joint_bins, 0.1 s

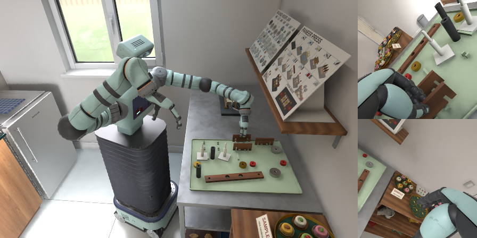R joints 113 92 -58 100 137 -118 77, 456 -328 436, 0 0 -100, 100 0 0, 81, tips 13 -10 103, 18 89 104, 3 90 105. L joints 74 43 -50 58 120 -79 -24, 639 162 74, 0 0 -100, -38 93 0, 1, tips 13 -31 104, 19 -45 105, 5 -45 105. Torso joints 231. Base. Camera 789 -857 874, -39 72 -57, 89 45 -4

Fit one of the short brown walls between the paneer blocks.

128 128 128 128 128 128 128 255 128 128 128 128 128 128 128 128 128 131 135 130 134 134 120 134 0 128 128 128 128 128 128 128 128 128 128 128 128 128
